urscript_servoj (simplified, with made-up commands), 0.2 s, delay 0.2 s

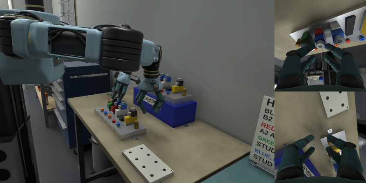R joints 86 33 -95 99 -94 83 68, 467 -100 990, 0 0 -100, -100 4 0, 32, tips 19 -24 131, 19 24 131, -19 24 131, -19 -23 131. L joints 92 40 -109 108 -74 82 -26, 354 132 969, -37 0 -93, 0 -100 0, 24, tips 19 20 131, 19 -20 131, -19 -20 131, -19 20 131. Torso joints 780. Base. Camera 264 -788 1288, 20 93 -30, 98 -21 2
right: servoj([1.5072, 0.5824, -1.6645, 1.7233, -1.6455, 1.4514, 1.1848])
right: rq_move(182)
right: set_thumb([0.019, -0.024, 0.131])
right: set_index([0.019, 0.024, 0.131])
right: set_middle([-0.019, 0.024, 0.131])
right: set_ring([-0.019, -0.023, 0.131])
left: servoj([1.6070, 0.6907, -1.9016, 1.8775, -1.2867, 1.4254, -0.4543])
left: rq_move(200)
left: set_thumb([0.019, 0.020, 0.131])
left: set_index([0.019, -0.020, 0.131])
left: set_middle([-0.019, -0.020, 0.131])
left: set_ring([-0.019, 0.020, 0.131])
set_torso([0.780])
set_base([0.000, 0.000, 0.0000])

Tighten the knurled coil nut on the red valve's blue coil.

right: servoj([1.5067, 0.5819, -1.6650, 1.7225, -1.6459, 1.4510, 1.1846])
right: set_ring([-0.019, -0.024, 0.130])
left: servoj([1.6197, 0.9569, -1.9346, 2.0879, -1.3737, 1.0468, 0.5615])
left: rq_move(199)
left: set_thumb([0.019, 0.020, 0.130])
left: set_index([0.019, -0.021, 0.131])
set_base([0.000, 0.000, 0.0002])
